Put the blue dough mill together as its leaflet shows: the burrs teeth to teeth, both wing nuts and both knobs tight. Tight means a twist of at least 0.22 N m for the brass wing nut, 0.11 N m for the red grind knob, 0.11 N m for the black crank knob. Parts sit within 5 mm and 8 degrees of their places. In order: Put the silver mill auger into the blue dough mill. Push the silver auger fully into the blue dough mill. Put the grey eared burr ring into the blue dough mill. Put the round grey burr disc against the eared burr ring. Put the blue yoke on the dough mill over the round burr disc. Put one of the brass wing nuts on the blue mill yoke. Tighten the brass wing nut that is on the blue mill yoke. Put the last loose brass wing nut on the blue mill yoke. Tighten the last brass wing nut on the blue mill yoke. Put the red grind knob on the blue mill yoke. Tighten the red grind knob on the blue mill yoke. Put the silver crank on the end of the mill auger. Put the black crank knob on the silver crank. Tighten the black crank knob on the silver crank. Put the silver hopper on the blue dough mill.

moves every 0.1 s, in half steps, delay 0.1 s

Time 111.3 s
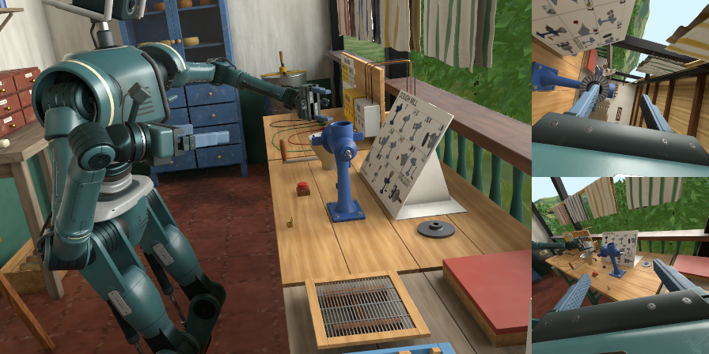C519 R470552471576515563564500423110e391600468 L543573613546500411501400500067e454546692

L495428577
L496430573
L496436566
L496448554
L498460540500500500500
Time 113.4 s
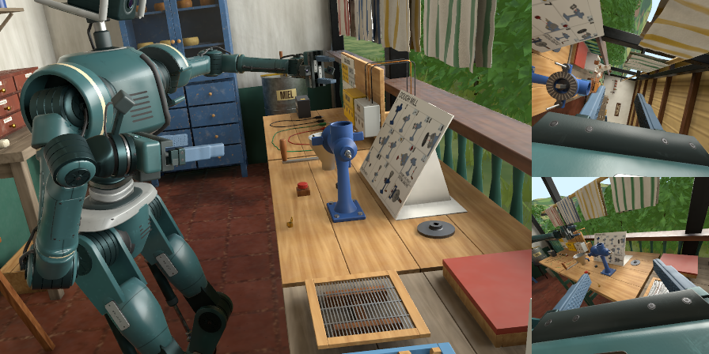C519 R470552449579515560560500420110e391600451 L549550612541500409501400500052e453537678

B517465487
B518463486
B520462486
B520460486
B520460485
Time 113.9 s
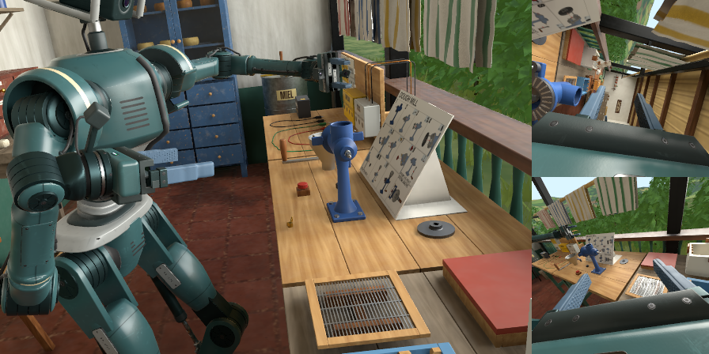C519 R468552425582515556556500417110e390600431 L556550584537500407501400500052e462537654

B520459484
B521459484
B521458485
B521459485
B520459485
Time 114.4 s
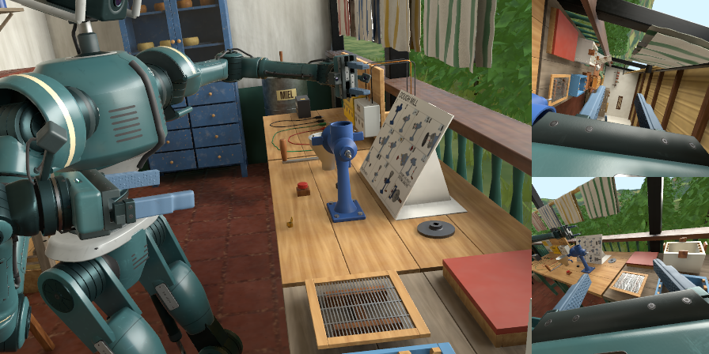C519 R465552395585515551551500414110e387600404 L562550548531500405501400500052e474537622

B520460485
B519461486
B519463486
B518465487
B517467488
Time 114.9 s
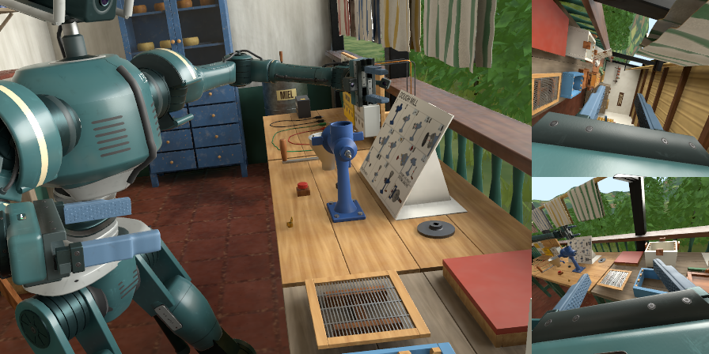C519 R461552369587515546547500412110e383600383 L565550518526501403501400500052e481537596

B516469489
B515471489
B513474490
B512476491
B510479493
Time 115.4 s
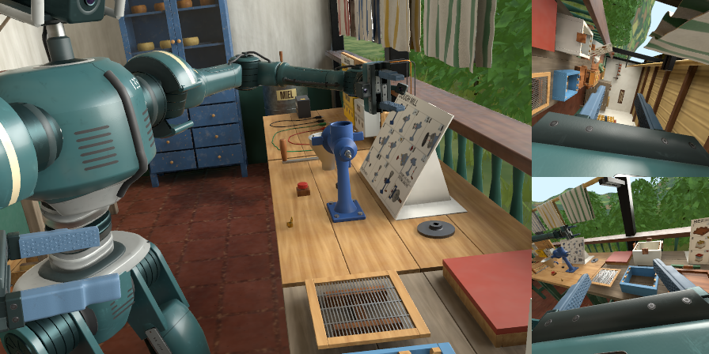C519 R457552351589515543543500410110e380600368 L567550495522500402501400500052e486537577

B509483494
B507486495
B505490496
B504493497
hold
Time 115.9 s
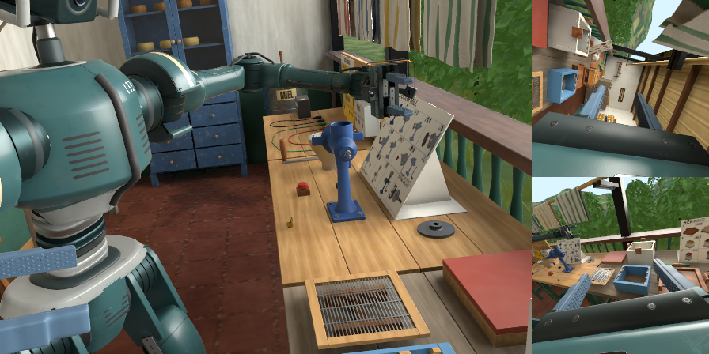C519 R455552343590515541542500409110e378600361 L567550485521501402501400500052e487537569

hold
hold
hold
hold
L502502499
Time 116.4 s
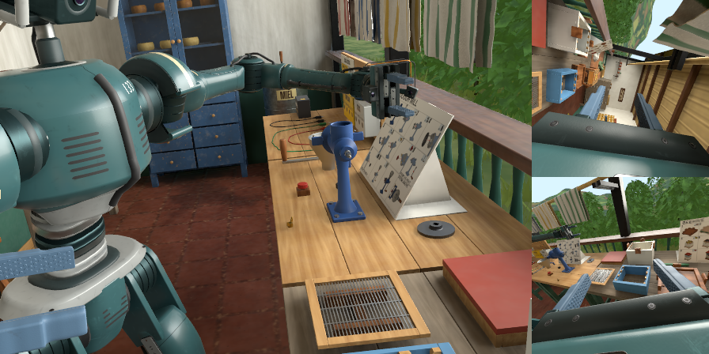C519 R455552343590515541542500409110e378600360 L567550485520500402501400500052e488537568

L503512503507496502500
L509524508514492504500
L513536513521488506500
L518546515526484508500
L520552517528480510500
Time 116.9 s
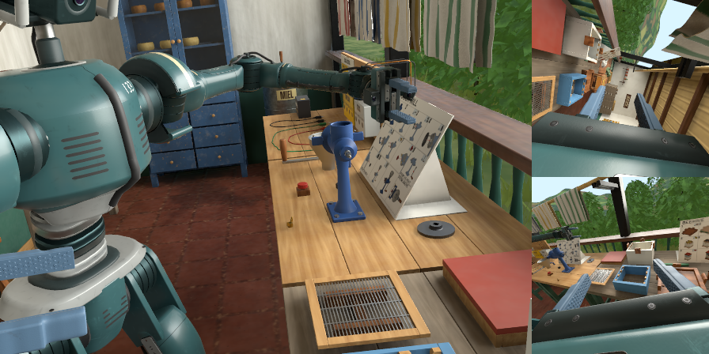C519 R455552343590515541542500409110e378600360 L569555487526512404504401489052e487537568

L521556519531480511500
L519558521533480510500
L520558523533480510500
L520558523533480510500
L520556523533480510500
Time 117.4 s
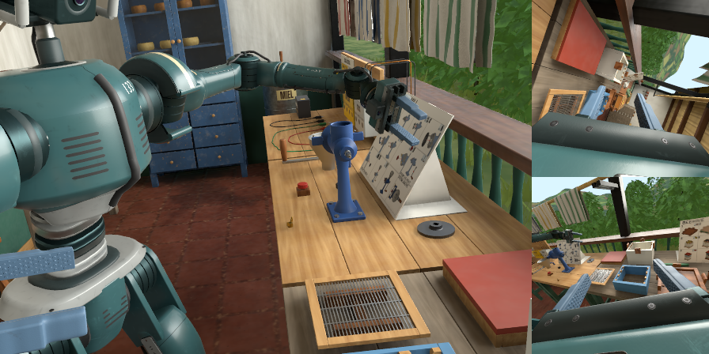C519 R455552343590515541542500409110e378600360 L574570492540540417517408464052e485536569

L520556523533480510500
L518556524533480510500
L518556524533480510500
L519556525533478510500
L519554525532478509500
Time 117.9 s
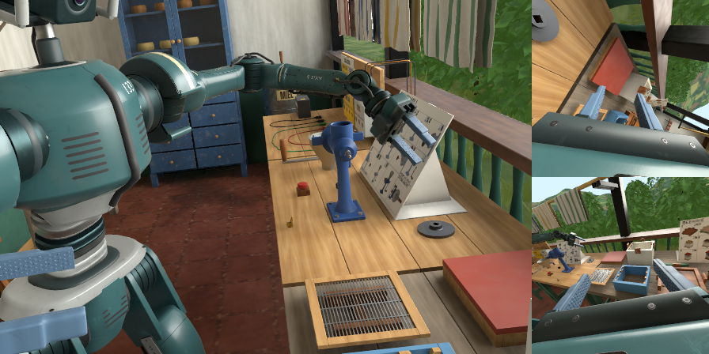C519 R455552343590515541542500409110e378600360 L579584498547565440533424444052e488537568

L517554526532480509500
L517554526533480510500
L517554528533478510500
L515552527533478510500
L516552529532480509500
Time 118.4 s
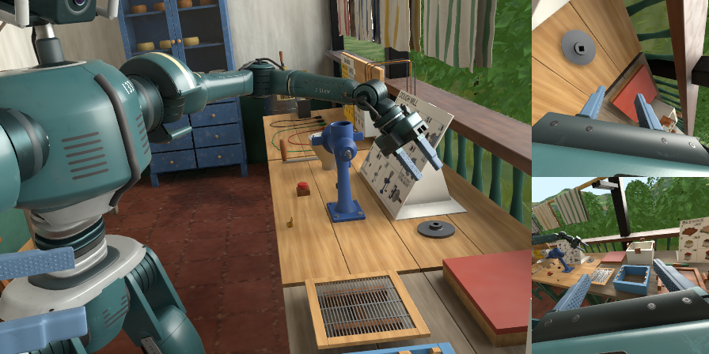C519 R455552343590515541542500409110e378600360 L583600505548583474552448432052e495542562

L515550527530480509500
L515550527531480511500e535512464
L512550525533480510500
L514548525532480509500
L512550525533480510500
